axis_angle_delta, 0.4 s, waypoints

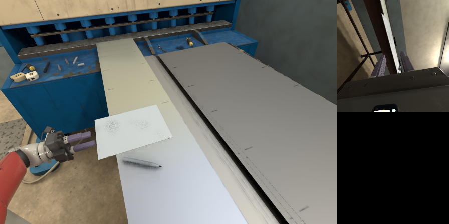R 219 301 6, 100 0 0, 0 0 100, 40. Camera 354 -191 506, 24 70 -67, 94 -35 -2

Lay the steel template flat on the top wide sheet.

position: 4.9 -0.1 -0.1; rotation: -0.69 0.23 -0.69 0.1; gripper: 2.4
